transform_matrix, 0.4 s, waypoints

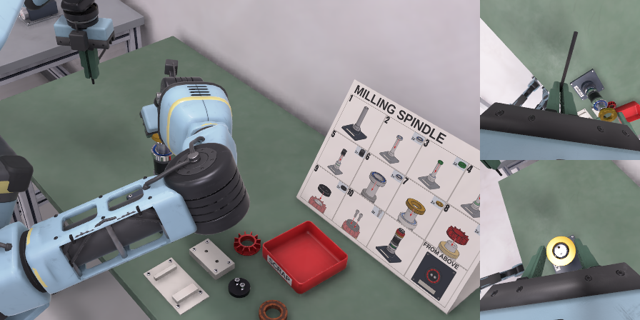R 541 13 218, 16 62 -77, 97 -25 0, 55. L 496 217 272, 1 0 -100, 66 -75 1, 4. Base. Camera -9 -892 1006, 49 59 -64, 77 -64 1
right matrix: 0.194 0.967 0.165 0.541 0.744 -0.255 0.617 0.013 0.639 0.003 -0.769 0.218; gripper: 0.055
left matrix: 0.755 0.656 0.006 0.496 0.656 -0.755 -0.004 0.217 0.002 0.007 -1.000 0.272; gripper: 0.004
base: 0.000 0.000 0.000

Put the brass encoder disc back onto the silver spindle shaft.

right matrix: 0.195 0.967 0.166 0.539 0.742 -0.256 0.619 0.017 0.641 0.003 -0.767 0.213; gripper: 0.045
left matrix: 0.755 0.656 0.007 0.496 0.656 -0.755 -0.003 0.216 0.003 0.007 -1.000 0.272; gripper: 0.000
